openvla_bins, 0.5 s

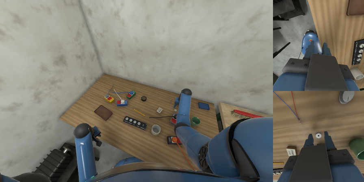R 404 163 906, 0 66 75, 93 28 -25, 40. L -290 334 663, -3 56 83, 74 -54 40, 30. Base. Camera 831, 0 -66 -75

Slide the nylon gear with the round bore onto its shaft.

123 148 139 128 128 128 108 128 128 128 128 128 128 80 128 128 128
